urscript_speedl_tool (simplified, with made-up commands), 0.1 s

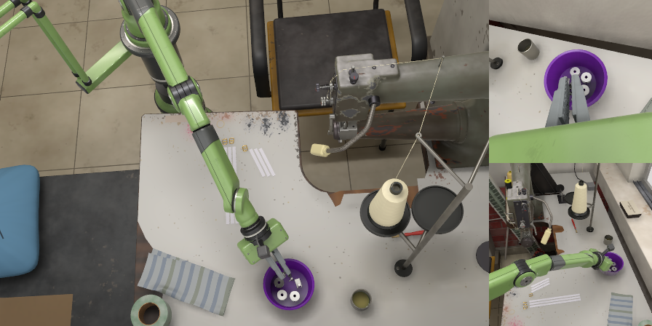R -33 1332 258, 45 64 -62, -81 0 -58, 7. Camera 1406, -9 92 39, 99 10 0

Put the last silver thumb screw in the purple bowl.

speedl(in_tool([-0.069, 0.012, 0.078, 0.13, 0.18, 0.28]), a=5)
rq_move(254)
